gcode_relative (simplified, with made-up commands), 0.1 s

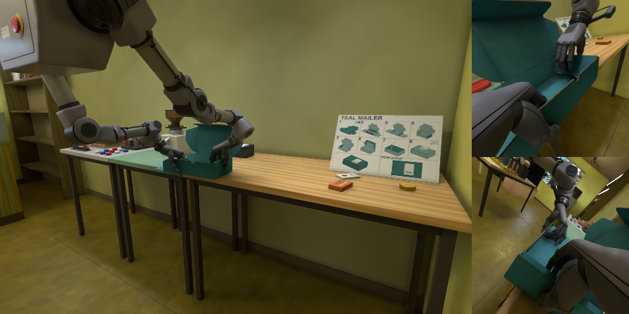R 566 -111 824, -1 12 -99, -8 99 12, 41, tips 15 17 124, 23 72 125, 5 73 126, -13 73 122, -32 68 109. L 493 74 801, -12 -37 -92, -90 43 -5, 8, tips 16 -36 123, 21 -57 124, 5 -61 124, -16 -102 119, -36 -83 109. Base. Camera -335 -777 1110, 83 52 -21, 53 -85 -2

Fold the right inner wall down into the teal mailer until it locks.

T1 G91 G1 X0.0 Y0.0 Z0.0 A0.0 B0.0 C0.0 S37.1
T2 G91 G1 X0.0 Y0.0 Z0.0 A0.0 B0.0 C0.0 S9.0
T2 M100 (thumb) -0.1 1.5 0.6
T2 M100 (index) -0.1 -1.7 0.7
T2 M100 (middle) 0.0 -0.9 0.4
T2 M100 (ring) 0.6 3.8 -0.1
T2 M100 (little) 0.7 3.0 0.1
